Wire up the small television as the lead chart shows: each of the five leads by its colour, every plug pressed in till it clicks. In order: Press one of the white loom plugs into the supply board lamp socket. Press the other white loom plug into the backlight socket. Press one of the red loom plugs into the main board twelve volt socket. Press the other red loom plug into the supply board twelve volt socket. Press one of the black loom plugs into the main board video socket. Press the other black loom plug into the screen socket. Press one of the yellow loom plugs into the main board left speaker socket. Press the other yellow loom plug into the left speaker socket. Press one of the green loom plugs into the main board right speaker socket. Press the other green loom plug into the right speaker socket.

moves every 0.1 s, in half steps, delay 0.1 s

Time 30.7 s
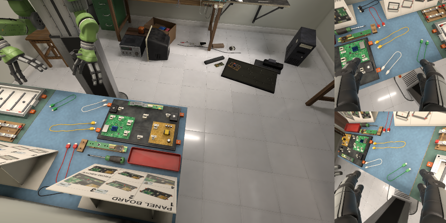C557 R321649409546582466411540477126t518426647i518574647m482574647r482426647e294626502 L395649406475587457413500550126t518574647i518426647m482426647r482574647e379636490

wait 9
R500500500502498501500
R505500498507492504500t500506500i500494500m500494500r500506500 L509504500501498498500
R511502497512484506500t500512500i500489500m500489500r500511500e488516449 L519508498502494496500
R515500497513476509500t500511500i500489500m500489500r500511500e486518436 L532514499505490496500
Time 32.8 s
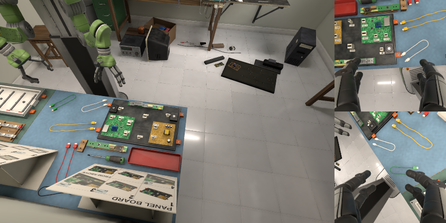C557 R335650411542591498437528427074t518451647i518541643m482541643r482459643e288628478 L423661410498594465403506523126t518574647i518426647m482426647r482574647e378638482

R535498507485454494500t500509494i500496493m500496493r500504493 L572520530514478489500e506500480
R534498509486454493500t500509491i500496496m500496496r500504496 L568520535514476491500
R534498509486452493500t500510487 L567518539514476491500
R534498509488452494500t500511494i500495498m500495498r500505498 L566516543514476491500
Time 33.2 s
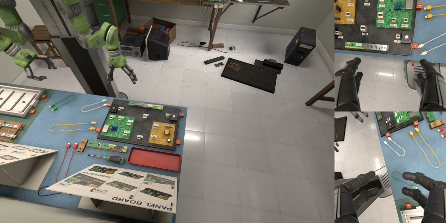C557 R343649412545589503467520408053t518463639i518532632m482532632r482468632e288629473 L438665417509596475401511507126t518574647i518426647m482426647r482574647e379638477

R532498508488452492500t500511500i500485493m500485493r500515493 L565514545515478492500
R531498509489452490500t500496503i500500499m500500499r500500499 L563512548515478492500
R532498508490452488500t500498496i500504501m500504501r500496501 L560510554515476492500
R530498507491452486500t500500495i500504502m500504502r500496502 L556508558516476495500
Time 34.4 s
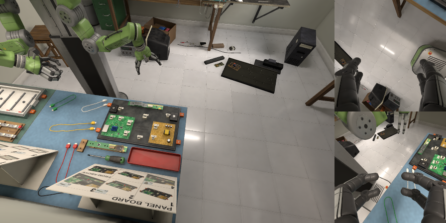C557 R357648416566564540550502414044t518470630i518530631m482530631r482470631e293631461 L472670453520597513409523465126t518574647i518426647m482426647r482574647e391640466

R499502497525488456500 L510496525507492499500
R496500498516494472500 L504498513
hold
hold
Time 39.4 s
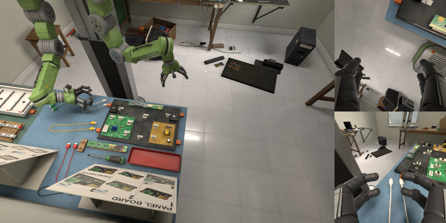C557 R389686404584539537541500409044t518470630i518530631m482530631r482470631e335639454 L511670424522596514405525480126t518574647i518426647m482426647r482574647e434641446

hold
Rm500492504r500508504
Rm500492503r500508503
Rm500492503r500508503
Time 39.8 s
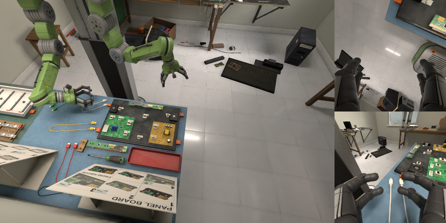C557 R389686404584539537540500409044t518470630i518530631m482522635r482478635e335639454 L511670424522596514405525480126t518574647i518426647m482426647r482574647e434641446

Rm500492503r500508503
Rm500492502r500508502
Rm500494503r500506503
Rm500497503r500503503
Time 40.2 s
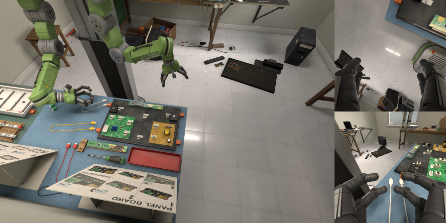C557 R389686404584539537540500409044t518470630i518530631m482515639r482485639e335639454 L511670424522596514405525480126t518574647i518426647m482426647r482574647e434641446

Rm500501504r500499504
Rm500503504r500497504
Rm500505504r500495504
Rm500504503r500496503
R503504503500502500500m500503502r500497502
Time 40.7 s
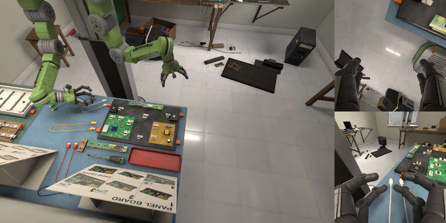C557 R389686404584539537540500409044t518470630i518530631m482515645r482485645e335639454 L511670424522596514405525480126t518574647i518426647m482426647r482574647e434641446

R509512505
R520522510500502500500
R529530515500504500500
R531534515
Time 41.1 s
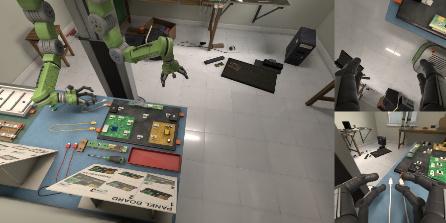C557 R391689404585539536540500408044t518470631i518530631m482518646r482482646e335639454 L511670424522596514405525480126t518574647i518426647m482426647r482574647e434641446

R529532515499504502500
R524528511
R516522509
R507514506
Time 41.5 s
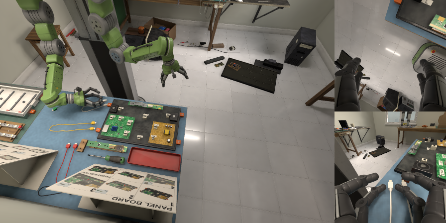C557 R397696407585539535538501407044t518470630i518530631m482518646r482482646e336641456 L511670424522596514405525480126t518574647i518426647m482426647r482574647e434641446

R503508503
hold
Rm500503501
Rm500504502
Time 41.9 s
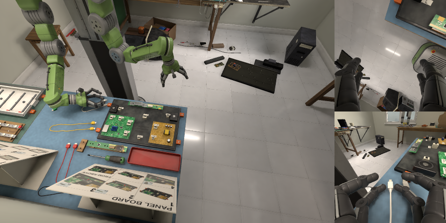C557 R399698408585539534537500407044t518470630i518530631m482516646r482482646e336641455 L511670424523596514405525480126t518574647i518426647m482426647r482574647e434641446

Rm500505502
Rm500504502
Rm500502500
Rm500499499
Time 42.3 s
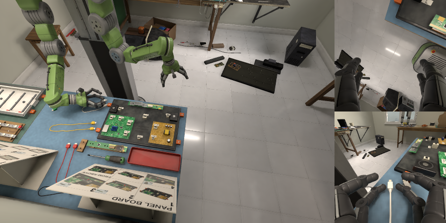C557 R399698408585540534537500407044t518470630i518530631m482520648r482482646e336641455 L511670424522596514405525480126t518574647i518426647m482426647r482574647e434641446

Rm500500498r500502500
Rm500485497r500519492
Rm500481493
Rm500481492r500518491
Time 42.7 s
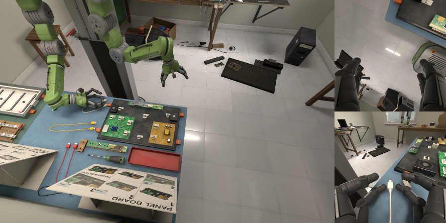C557 R399698408585539534537500407044t518470630i518530631m482518646r482487645e336641455 L511670424522596514405525480126t518574647i518426647m482426647r482574647e434641446

Rm500481492r500517491
Rm500482492
Rr500517491
hold
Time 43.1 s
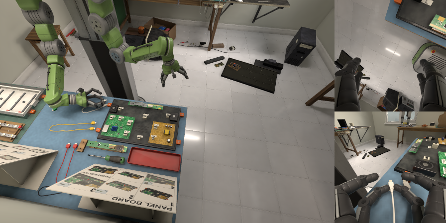C557 R399698408585539534537500407044t518470630i518530631m482514646r482491643e336641455 L511670424522596514405525480126t518574647i518426647m482426647r482574647e434641446

hold
Rm500481491
hold
hold
R499494502498498501500
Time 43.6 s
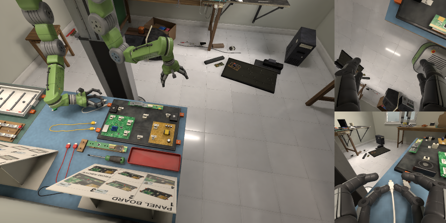C557 R399698408585539534537500407044t518470630i518530631m482514646r482491643e336641455 L511670424522596514405525480126t518574647i518426647m482426647r482574647e434641446

R501486502496496505500
R502474501495492509500
R502460499492490512500
R504446495489486518500
